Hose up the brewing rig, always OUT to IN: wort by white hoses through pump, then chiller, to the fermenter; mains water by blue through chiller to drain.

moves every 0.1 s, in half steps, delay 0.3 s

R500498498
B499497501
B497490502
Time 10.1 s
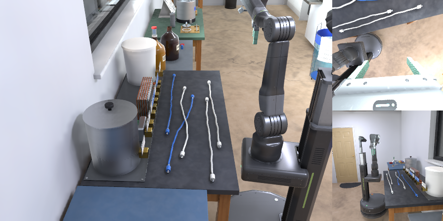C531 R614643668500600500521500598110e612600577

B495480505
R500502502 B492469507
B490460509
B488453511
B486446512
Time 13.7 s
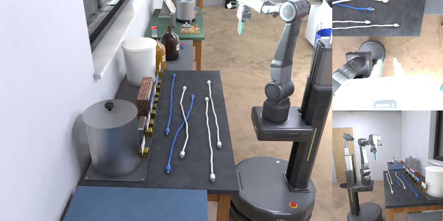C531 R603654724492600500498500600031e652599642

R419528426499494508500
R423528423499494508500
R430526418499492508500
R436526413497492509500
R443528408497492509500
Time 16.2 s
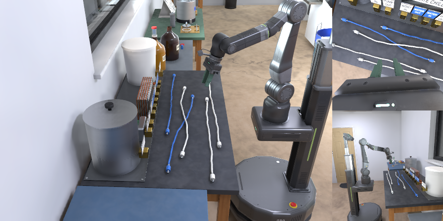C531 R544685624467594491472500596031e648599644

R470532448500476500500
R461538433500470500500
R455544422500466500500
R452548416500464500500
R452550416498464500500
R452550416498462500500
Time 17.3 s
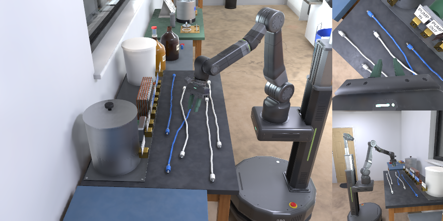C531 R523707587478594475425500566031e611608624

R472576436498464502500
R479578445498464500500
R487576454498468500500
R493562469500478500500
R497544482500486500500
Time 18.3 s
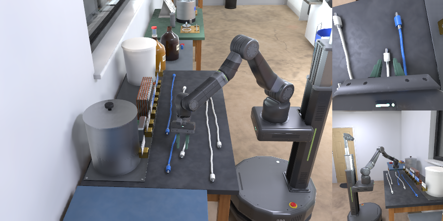C531 R511740560493594467402501521031e586629605

hold
hold
R505496503
hold
R502496502
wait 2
R502510498
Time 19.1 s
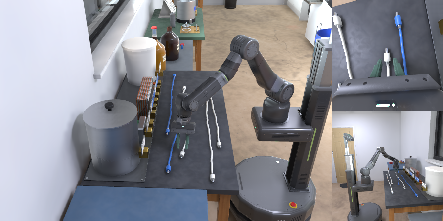C531 R511739561493594467402500521031e586629606

R503522493
R502530489
R500530490
R501522494
R502512498
R502504500
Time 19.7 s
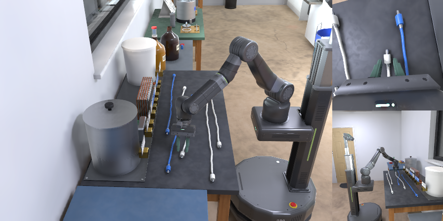C531 R511745559493594467402501521031e584632603

hold
R500498502500500502469
hold
hold
hold
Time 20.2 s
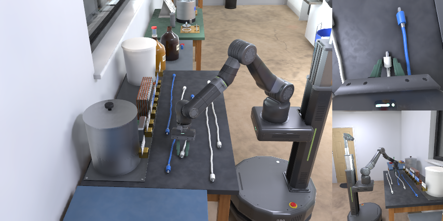C531 R511748558493594467402500521031e583633602

hold
hold
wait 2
R502482502498502500500
R502468502498508500500
R500464502500518500500
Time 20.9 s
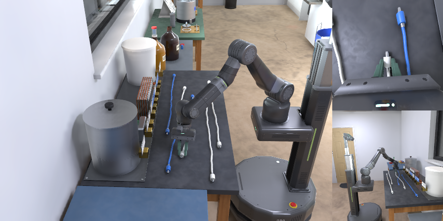C531 R511748558493594467402500521019e583633602

R496466499500526500500
R494464499500532500500
R491462497500536500500
R487462496500536500500
R485466494500536500500
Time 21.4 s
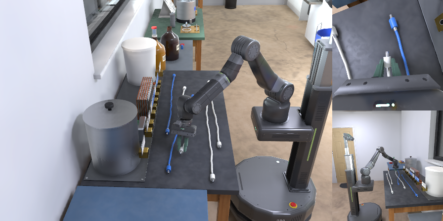C531 R510739558487594469408500539019e588628604

R478468491500536500500
R476472488500536502500
R473478486500536500500
R472484486500538500500
R468490487500538500500
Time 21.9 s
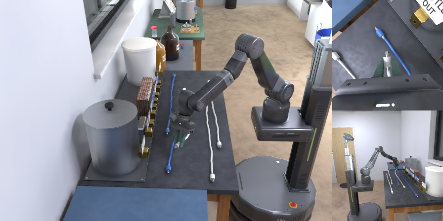C531 R505730555477594475427500568019e591627602

R467492485500536500500
R467494485500536502500
R470498487500536502500
R468502487500536500500
R466508491500536500500
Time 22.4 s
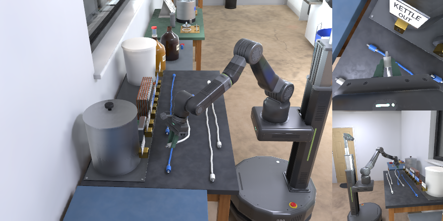C531 R496728551470594485455500589019e588632597

R468514493500536500500
R473516494500536500500
R475518498500536502500
R478520499498532502500
R482520501498522500500
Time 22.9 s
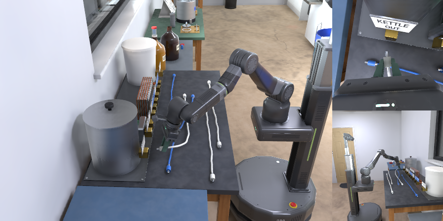C531 R487731548467594497488499599019e582642590

R486518504500514500500
R492510503500508500500
R498504502
R500498502
hold
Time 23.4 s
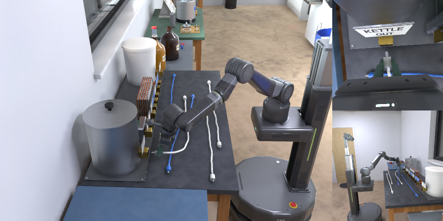C531 R482736548467594503508500600019e578650587

hold
hold
R494498501
R484496502500502500500
R482498503
R485498504
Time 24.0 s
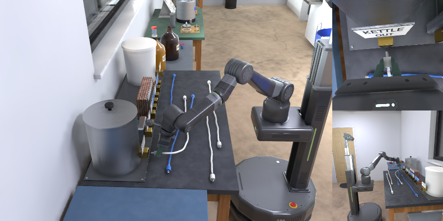C531 R481737548467594503507500600019e577651587

R486496502
R486496502
hold
hold
hold
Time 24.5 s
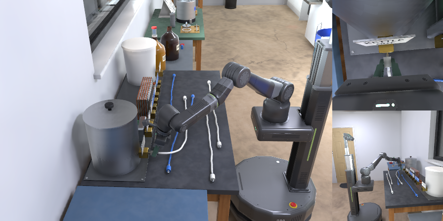C531 R477736548467594503509499600019e574655587

R484498502
R474498504
R470498505
R462500504
R464500504
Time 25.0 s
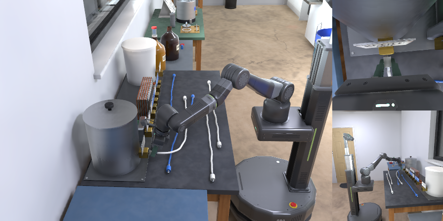C531 R476736548469595503509499600019e573657587

hold
R484500502
R496500501
R502500502
R504498501
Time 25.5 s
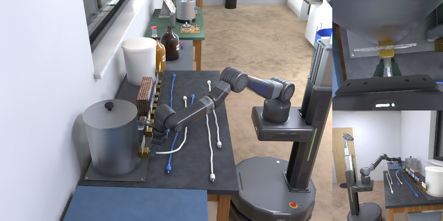C531 R474736548469595504509499600019e572660586

R505498503
hold
hold
R505498503500500500512
hold
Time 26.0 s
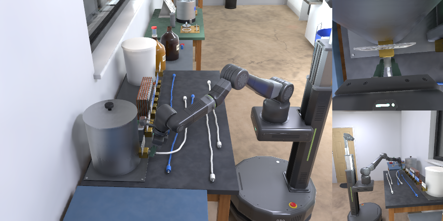C531 R474736548467594503508500600019e573656587

hold
hold
hold
hold
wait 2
R508480501
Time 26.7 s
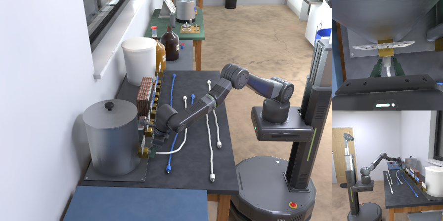C531 R475736548467594503508500600031e573656587

R516458501500502500500
R527440516500508500500
R534440535500516500500
R537458567500524502500
R537484595500528500500
R535496608500530500500
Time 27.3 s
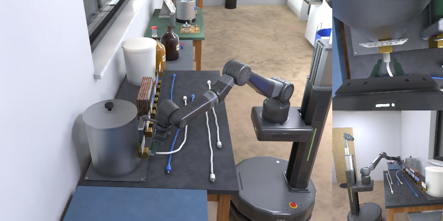C531 R479727550467594504512500599031e578647590

R533500608500530500500
R535502606500530500500
R533502606500530500500
R533500608502530500500
R535500608502530500500
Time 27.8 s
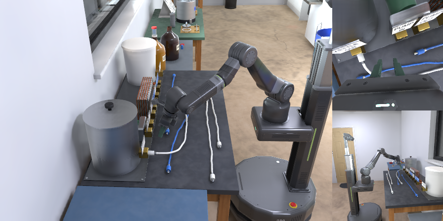C531 R488724576469594513538500592031e585631603

R535500606500530500500
R535500606500528500500
R535500606500528500500
R535500606502530500500
R535500606502530500500
